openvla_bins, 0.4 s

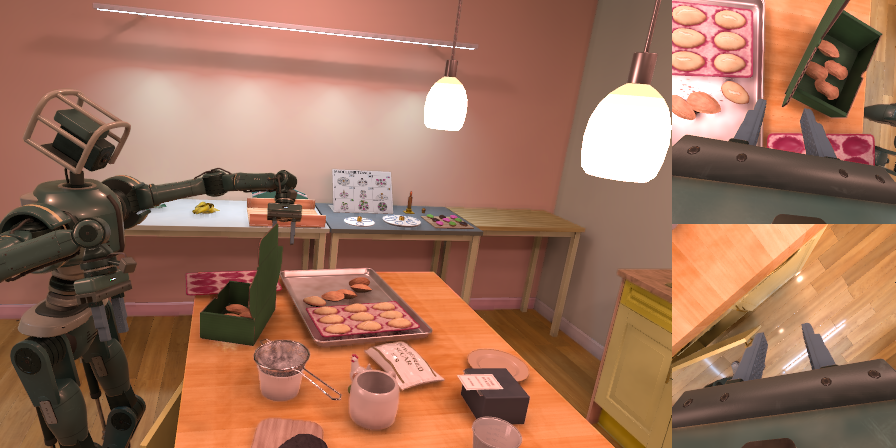R -461 222 1044, 18 98 7, -23 11 -97, 45. L -171 54 1637, -1 96 -29, -99 -5 -14, 45. Base. Camera 730, 8 -96 -28

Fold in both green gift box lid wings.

183 110 174 145 50 99 104 128 128 128 128 128 128 103 128 128 128
